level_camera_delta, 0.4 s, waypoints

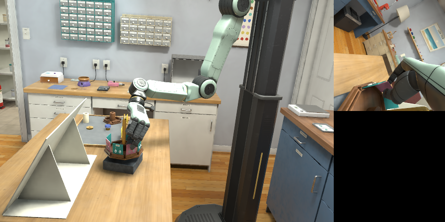R -108 477 1014, -34 86 -38, 47 -20 -86, 3, tips 20 40 148, 21 73 150, 8 51 85, -14 48 78. Base. Camera 601, 2 31 95, 100 -6 0

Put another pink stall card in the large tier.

R506474517502509497501t500499500i500499500m500501504r500500501 B500500500
